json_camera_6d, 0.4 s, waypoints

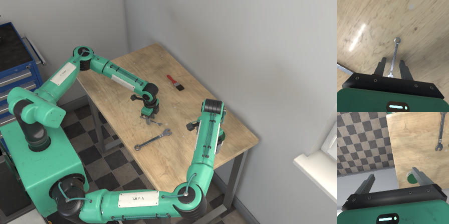R 166 127 1453, -1 67 74, -55 -62 55, 110. L -95 41 1854, -1 67 74, 45 -66 60, 40. Camera 1424, 1 -67 -74
{"right": {"position": [0.166, 0.127, 1.453], "rotation": [-0.834, 0.406, -0.373, -0.552, -0.623, 0.554], "gripper": 0.110}, "left": {"position": [-0.095, 0.041, 1.854], "rotation": [-0.894, -0.340, 0.291, 0.448, -0.659, 0.604], "gripper": 0.040}}

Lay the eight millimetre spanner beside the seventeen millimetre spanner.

{"right": {"position": [0.166, 0.127, 1.453], "rotation": [-0.834, 0.407, -0.373, -0.552, -0.623, 0.554], "gripper": 0.110}, "left": {"position": [-0.096, 0.043, 1.857], "rotation": [-0.894, -0.340, 0.291, 0.448, -0.659, 0.604], "gripper": 0.040}}
